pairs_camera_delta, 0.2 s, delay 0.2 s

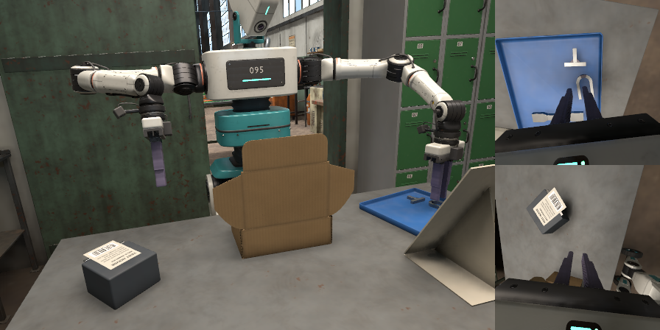R -232 46 892, 12 99 2, -19 0 98, 22. L 592 93 1027, 3 96 28, 86 -17 48, 25. Base. Camera 460, -6 -96 -28

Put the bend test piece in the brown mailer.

R: position x=+0 y=+0 z=+0 | L: position x=+5 y=+16 z=+3 rotation rx=+0.3 ry=-0.7 rz=-1.2 | base forward=+0 left=+0 turn_left=+0.0
